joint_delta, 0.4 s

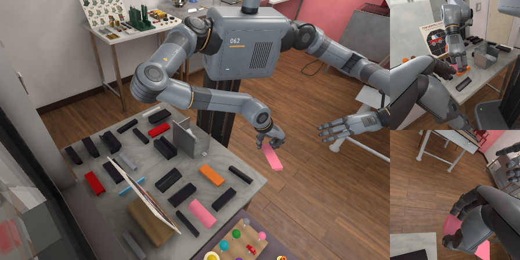R joints 71 53 -94 133 58 -36 13, 353 57 211, 0 0 -100, 0 100 0, 40, tips 17 17 123, 26 73 125, 6 74 125, -13 42 56. L joints 11 68 -3 110 123 -97 -36, 392 278 313, -48 -16 -86, -19 98 -8, 96, tips 17 13 122, 29 -106 123, 6 -107 125, -18 -107 121. Torso joints 854. Base. Camera 877 -380 854, -70 18 -69, 20 98 6

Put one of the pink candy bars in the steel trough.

R497501500502493500503486t503530492i499484496m500484495r500500501 L499500502499501499498500 B500500404
